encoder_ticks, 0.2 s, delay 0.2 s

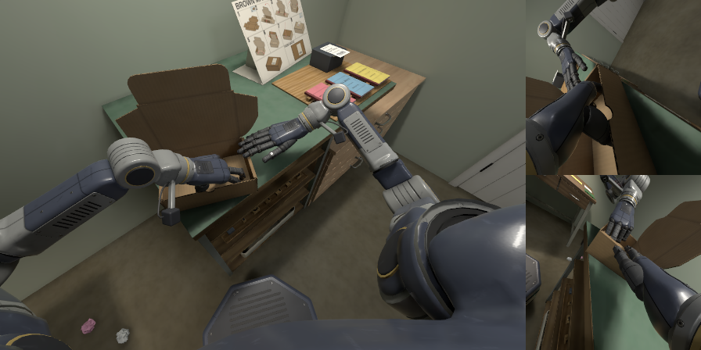R joints 50 56 -61 80 103 -90 -69, 472 -146 835, -1 31 -95, -5 95 31, 34, tips 55 104 74, 27 149 90, 4 157 98, -18 150 91, -40 123 85. L joints 44 71 -85 115 74 -61 -20, 409 26 837, 24 -1 -97, -11 99 -4, 96, tips 18 9 123, 24 -101 125, 7 -112 124, -10 -41 66, -21 -39 60. Torso joints 447. Base. Head -14 54. Camera 102 -18 1298, 56 -14 -81, -25 -97 0
2613,2690,1351,2964,3223,1028,1264,34,55,104,74,27,149,90,4,157,98,-18,150,91,-40,123,85,2549,2856,1084,3355,2885,1352,1823,96,18,9,123,24,-101,125,7,-112,124,-10,-41,66,-21,-39,60,447,0,0,2048,1884,2667

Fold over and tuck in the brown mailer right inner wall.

2606,2686,1332,2957,3189,1034,1261,19,56,104,74,27,137,104,5,148,108,-17,141,102,-40,123,86,2559,2852,1065,3346,2885,1367,1807,96,19,8,123,24,-105,125,7,-107,125,-10,-41,66,-22,-39,59,446,0,0,2048,1886,2667
